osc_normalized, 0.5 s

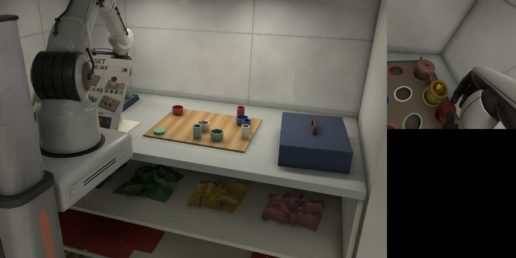R 776 351 62, 3 2 -100, 76 65 3, 6, tips 25 46 154, 25 86 156, 9 62 105, -14 57 94, -30 55 84. Base. Camera -620 -633 580, 84 36 -40, 39 -92 0

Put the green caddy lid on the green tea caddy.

[0.000, 0.002, 0.060, 0.000, 0.000, 0.000, 0.83, -0.002, -0.003, -0.004, 0.003, 0.003, -0.003, 0.000, 0.000, 0.000, 0.000, 0.000, 0.000, 0.000, 0.000, 0.000, 0.000, 0.000, 0.000]
